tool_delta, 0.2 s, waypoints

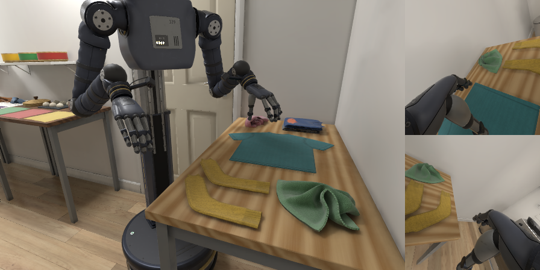R -174 219 573, 9 99 -14, 54 -17 -82, 96, tips 15 -12 123, 21 106 124, 4 106 125, -13 107 122, -28 104 102. L 218 220 831, 9 99 -15, -54 17 82, 96, tips 15 12 123, 21 -106 124, 4 -106 125, -13 -107 122, -28 -104 102. Base. Camera 1172, -1 32 95, 100 2 0

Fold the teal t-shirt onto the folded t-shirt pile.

R499499500498500500500t500500500i500500500m500500500r500500500l500500500 L500500500 B500500630
